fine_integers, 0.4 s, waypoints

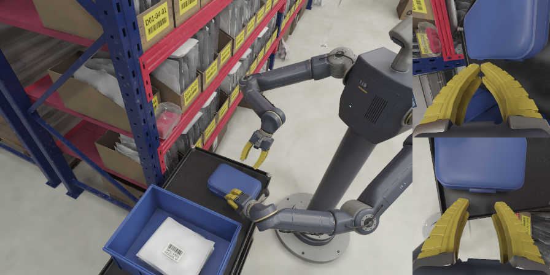R 571 -134 948, 46 10 -88, 43 -90 12, 51. L 752 -10 959, 10 -82 -56, -30 51 -81, 0. Camera 1116 501 1959, -31 -62 -72, -89 45 -1
57148,-13354,94786,29534,7113,7589,5102,75209,-1012,95880,4769,-26809,14495,0

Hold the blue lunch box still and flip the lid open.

56658,-13667,94497,29417,7388,7147,5013,75209,-1007,95884,4768,-26811,14493,6
